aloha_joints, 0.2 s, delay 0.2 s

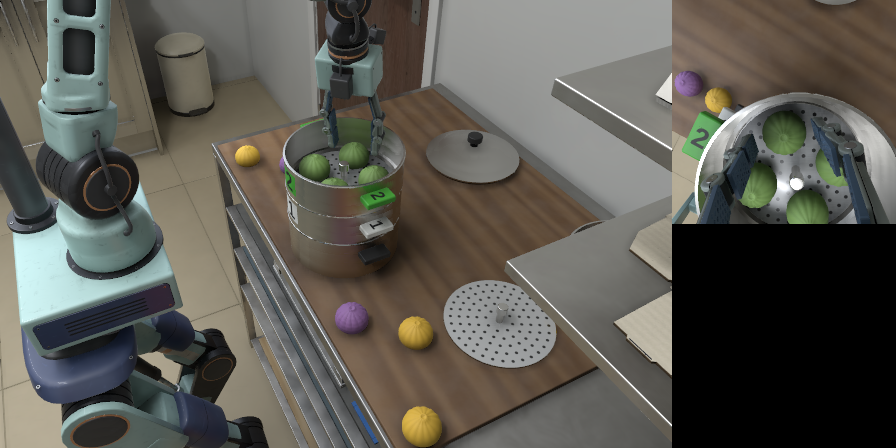R joints -22 11 -26 113 14 52 -56, 471 20 216, 12 10 -99, 70 -72 1, 68. Torso joints 346. Base. Camera 71 -755 789, 32 68 -67, 90 -43 -1
[-0.390, 0.185, -0.460, 1.964, 0.245, 0.914, -0.973, 0.49, 0.346, 0.000, 0.000, 0.000]

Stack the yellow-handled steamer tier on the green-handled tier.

[-0.297, 0.164, -0.502, 1.822, 0.315, 1.008, -0.996, 0.49, 0.345, 0.000, 0.000, 0.000]
